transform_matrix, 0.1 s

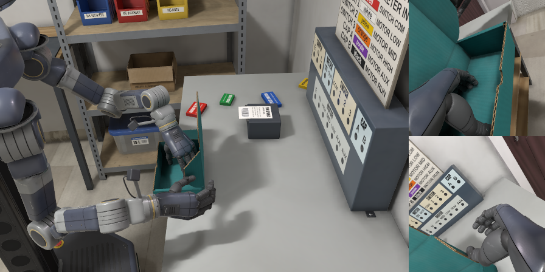R 482 -320 939, 66 73 -20, 74 -68 -5, 36, tips 14 23 124, 21 73 126, 4 73 126, -12 73 121, -27 76 109. L 459 -122 816, 1 -1 -100, -39 92 -2, 83, tips 15 3 124, 21 -95 125, 4 -95 125, -12 -96 121, -28 -96 106. Base. Camera 340 -991 1614, 18 77 -61, 96 -26 -4
right matrix: 0.172 0.735 0.655 0.482 0.118 -0.676 0.728 -0.320 0.978 -0.048 -0.203 0.939; gripper: 0.036; thumb: 0.014 0.023 0.124; index: 0.021 0.073 0.126; middle: 0.004 0.073 0.126; ring: -0.012 0.073 0.121; little: -0.027 0.076 0.109
left matrix: -0.922 -0.386 0.014 0.459 -0.386 0.922 -0.013 -0.122 -0.008 -0.018 -1.000 0.816; gripper: 0.083; thumb: 0.015 0.003 0.124; index: 0.021 -0.095 0.125; middle: 0.004 -0.095 0.125; ring: -0.012 -0.096 0.121; little: -0.028 -0.096 0.106
base: 0.000 0.000 0.000

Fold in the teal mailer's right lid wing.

right matrix: 0.154 0.829 0.537 0.480 0.132 -0.556 0.820 -0.302 0.979 -0.056 -0.195 0.942; gripper: 0.040; thumb: 0.015 0.018 0.124
left matrix: -0.923 -0.385 -0.001 0.459 -0.385 0.923 0.002 -0.121 0.000 0.002 -1.000 0.804; gripper: 0.080; thumb: 0.014 -0.001 0.124; index: 0.021 -0.096 0.126; middle: 0.004 -0.097 0.127; little: -0.027 -0.097 0.107
